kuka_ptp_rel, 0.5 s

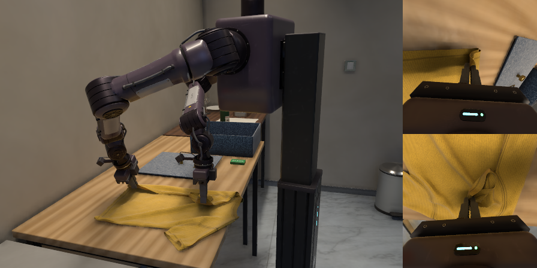R joints 67 -10 -119 97 -63 -26 2, 197 101 818, -1 8 -100, 25 -97 -8, 3. L joints 69 34 -106 76 -37 6 -35, 517 95 812, 8 -44 -89, 23 -86 45, 3. Torso joints 820. Base. Camera -270 952 1333, 46 -84 -27, -88 -47 -4

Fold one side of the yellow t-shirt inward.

R: PTP_REL {A1 -0.75, A2 -0.21, A3 -0.85, A4 -1.44, A5 1.18, A6 -0.14, A7 -1.20}
R: GRIP(1.4)
L: GRIP(0.8)
